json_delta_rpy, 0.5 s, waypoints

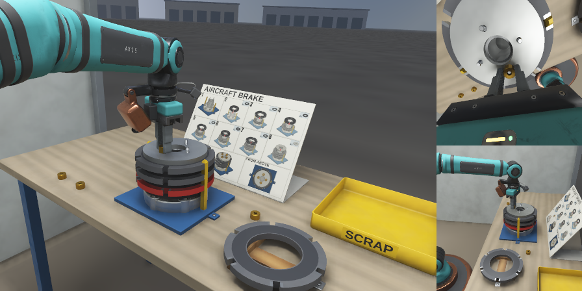R 608 -44 176, 0 0 -100, -64 -77 0, 23. Camera -147 -336 482, 92 18 -35, 21 -98 4

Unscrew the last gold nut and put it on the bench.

{"arm": {"position": {"x": 0.4, "y": 0.7, "z": -0.2}, "rotation": {"roll": 0.3, "pitch": -0.2, "yaw": -40.8}, "grip": 0.35}}
